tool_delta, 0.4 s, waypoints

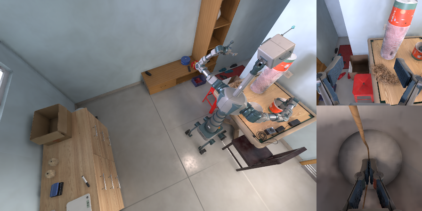R 1374 1505 800, -11 99 13, 78 1 63, 0. L 763 967 1237, 90 35 27, 28 2 -96, 96. Base. Camera 2314, -6 86 51, 100 6 0

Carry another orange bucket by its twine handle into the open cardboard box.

R524498363490491513499 L500500500500500500500 B500500500
